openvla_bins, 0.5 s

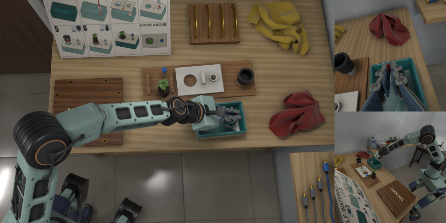R 223 12 1034, 76 4 65, 16 96 -25, 5. Base. Camera 1105, 0 -25 -97

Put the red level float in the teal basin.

128 129 130 128 128 128 1 128 128 128
